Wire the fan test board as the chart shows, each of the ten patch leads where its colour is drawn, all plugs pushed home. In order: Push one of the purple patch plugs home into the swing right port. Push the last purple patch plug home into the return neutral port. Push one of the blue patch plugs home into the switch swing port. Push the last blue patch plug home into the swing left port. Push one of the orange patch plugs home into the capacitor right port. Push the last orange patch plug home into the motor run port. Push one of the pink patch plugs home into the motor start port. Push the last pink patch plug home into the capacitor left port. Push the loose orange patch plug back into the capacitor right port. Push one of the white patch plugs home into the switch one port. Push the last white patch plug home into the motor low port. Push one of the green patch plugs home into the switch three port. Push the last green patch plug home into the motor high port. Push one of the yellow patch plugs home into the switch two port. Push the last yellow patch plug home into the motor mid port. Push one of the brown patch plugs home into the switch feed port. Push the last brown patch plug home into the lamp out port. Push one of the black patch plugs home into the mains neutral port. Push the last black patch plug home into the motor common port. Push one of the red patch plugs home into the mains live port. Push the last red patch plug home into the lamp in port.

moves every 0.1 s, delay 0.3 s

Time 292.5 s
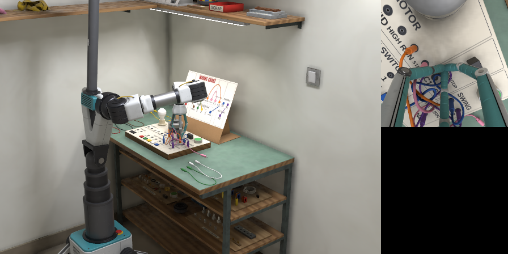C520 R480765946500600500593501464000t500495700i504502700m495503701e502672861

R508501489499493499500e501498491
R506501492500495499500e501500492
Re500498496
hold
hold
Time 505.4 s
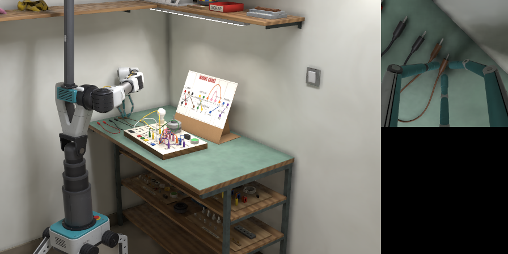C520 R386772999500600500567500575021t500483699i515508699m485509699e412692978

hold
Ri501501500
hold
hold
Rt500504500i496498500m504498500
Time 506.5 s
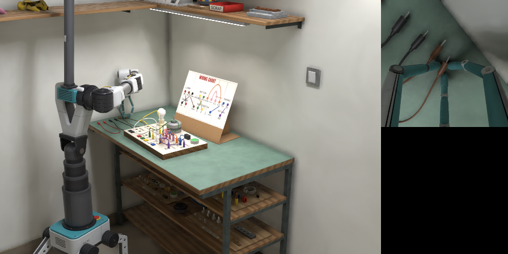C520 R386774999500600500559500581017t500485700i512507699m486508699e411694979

Ri496497499m505497499
Ri497496499m501497500
Ri498496499
Ri498495499m501496499
hold
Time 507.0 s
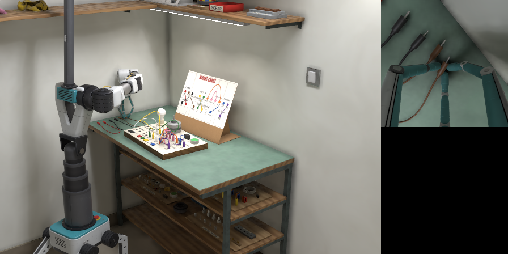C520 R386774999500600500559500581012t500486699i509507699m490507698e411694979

Rt500509497i494493497m505494497
R499498499t500510497i493492497m506493497
R499495498t500511497
R499489497t500510497i491494496m508494497
R500483493
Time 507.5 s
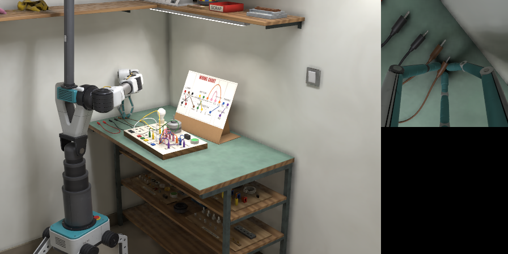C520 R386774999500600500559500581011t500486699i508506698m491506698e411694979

R501477488500502499500
R503474480500508499500
R506473471500516500500
R508476461501527500500e544479479
R510480453501539500500e548478473
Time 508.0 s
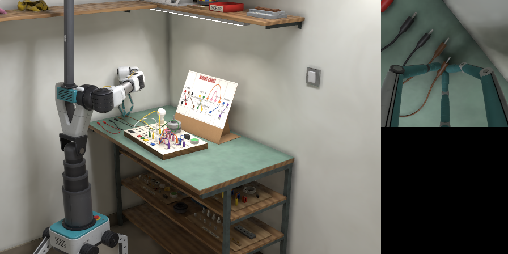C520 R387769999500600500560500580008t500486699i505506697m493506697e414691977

R510484448501549499500
R510487445502557500500
R511489444502562500500
R511489443502564500500
R511487445502565500500
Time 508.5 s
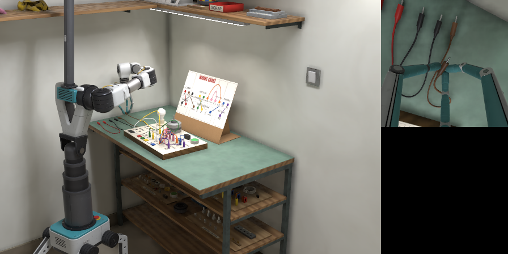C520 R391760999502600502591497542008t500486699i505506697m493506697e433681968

R510484448503565500500e528479467
R510479452504565501500e524476467
R509473457504565501500e520474468
R508467461504565501500e516473469
R508463466504565501500e512472471
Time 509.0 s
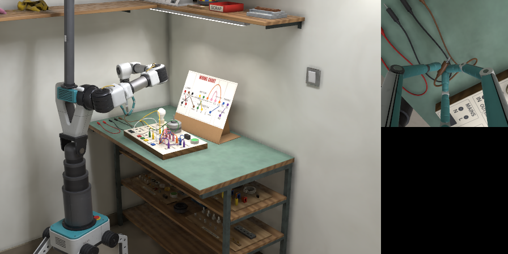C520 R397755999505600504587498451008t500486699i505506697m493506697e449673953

R509463467505564502500e511471468
R511467465506564502500
R514475459506564502500
R516484454506563502500
R517493449506558502500
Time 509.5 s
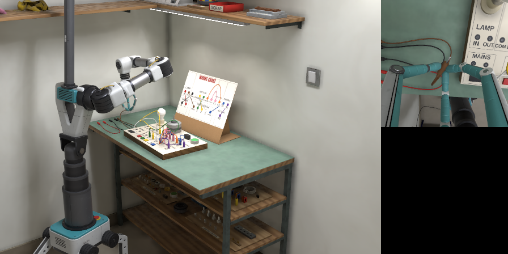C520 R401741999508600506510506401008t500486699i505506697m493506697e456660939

R518499446505550502500e519493449
R516507446504539502500e518498450
R512516448503528501500
R506528452501517501500
R500539457500508500500
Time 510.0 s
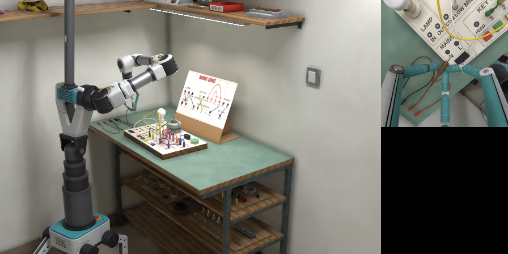C520 R409736985511599508432513428008t500486699i505506697m493506697e464653920

R495544463
R491544469
R490537476e506515499
R491528482
R494517489
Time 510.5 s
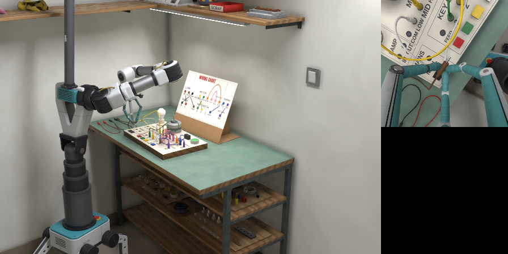C520 R412750966511599508418514444008t500486699i505506697m493506697e470657906

R496508494
hold
hold
hold
hold
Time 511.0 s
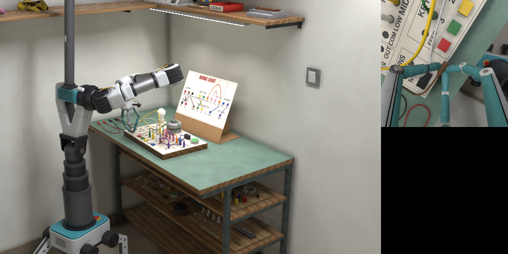C520 R409760960512599508419514444008t500486699i505506697m493506697e471662907

hold
hold
R499499501
hold
hold
R498499500
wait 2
R497503500
R496508499500499500500t500509498i496494498m505495498
R496513499500498500500
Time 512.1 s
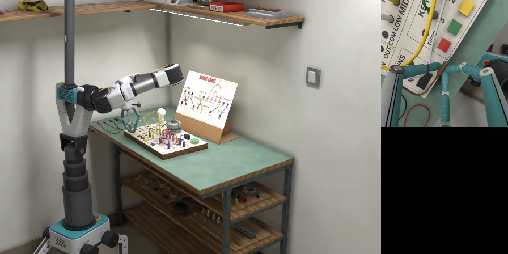C520 R409760960511599508419514444007t500486699i505506697m493506697e471662908

R496514499500498500500
R497511499t500508497m504495498
R498507500
hold
hold
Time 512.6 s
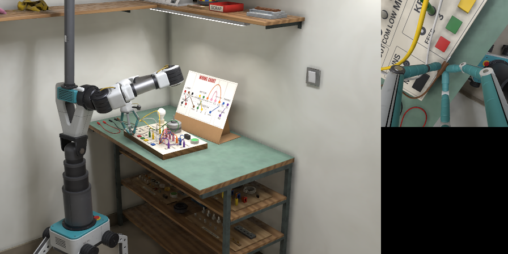C520 R408765960511599508420514442008t500486699i505506697m494506697e471664910

hold
R498500501496500497500t500506498i498496499m501497499
R497501502492501494500t500505499i500497500m500498500
R495501505486503489500t500504499i501497500m499498500
R494502506481504485500t500503499i502498500m499499500e467488568
R494503507478504482500i502498500m498499500e458492576
